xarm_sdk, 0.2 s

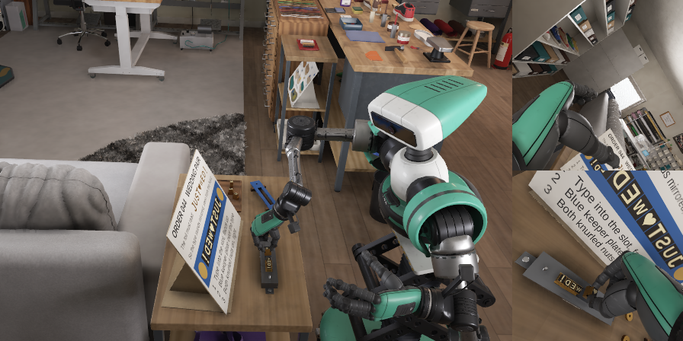R 498 31 61, -18 -11 -98, 98 -7 -17, 3, tips 15 33 125, 16 58 126, 7 44 69, -10 41 61, -21 40 55. L 401 446 377, 65 -75 11, -76 -65 1, 96, tips 15 12 123, 21 -106 124, 4 -106 125, -13 -107 122, -28 -104 102. Base. Camera 678 1100 1029, -10 -84 -54, -99 9 6
right.set_servo_cartesian([497.8, 30.6, 61.5, -169.9, 7.2, 87.1])
right.set_gripper_position(23)
right.move_thumb(15.2, 33.2, 124.5)
right.move_index(15.7, 58.0, 125.9)
right.move_middle(6.6, 43.6, 68.9)
right.move_ring(-9.5, 40.8, 61.4)
right.move_little(-21.4, 40.4, 55.4)
left.set_servo_cartesian([400.9, 445.8, 377.2, 6.4, -83.6, 124.3])
left.set_gripper_position(850)
left.move_thumb(15.1, 12.0, 123.1)
left.move_index(21.1, -105.6, 124.2)
left.move_middle(4.0, -106.2, 125.3)
left.move_ring(-12.6, -106.9, 121.5)
left.move_little(-28.1, -104.4, 102.2)
base.move(0.0, 0.0, 0.0)

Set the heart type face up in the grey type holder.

right.set_servo_cartesian([496.3, 31.3, 57.2, -170.1, 6.9, 87.0])
right.set_gripper_position(0)
right.move_thumb(15.8, 39.4, 122.9)
right.move_index(16.7, 51.4, 124.0)
right.move_middle(6.5, 43.5, 68.7)
right.move_ring(-9.6, 41.0, 61.3)
right.move_little(-21.2, 40.4, 55.3)
left.set_servo_cartesian([400.8, 445.7, 377.2, 6.4, -83.6, 124.3])
